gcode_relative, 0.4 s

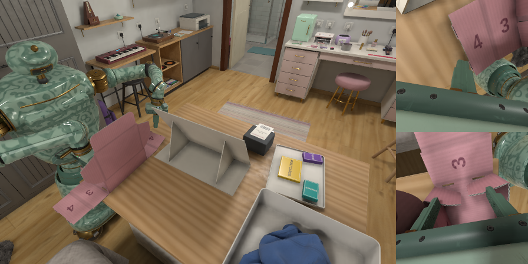R 495 -89 85, -1 0 -100, -100 -7 1, 85. L 447 305 56, 4 -32 -95, -55 -80 24, 0. Base. Camera 1172 -288 727, -47 63 -62, 81 58 -2

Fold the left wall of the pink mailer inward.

T1 G91 G1 X0.0 Y0.0 Z0.0 A0.0 B0.0 C0.0 S85.9
T2 G91 G1 X0.4 Y-1.9 Z-28.0 A-2.3 B-1.4 C-5.9 S0.4
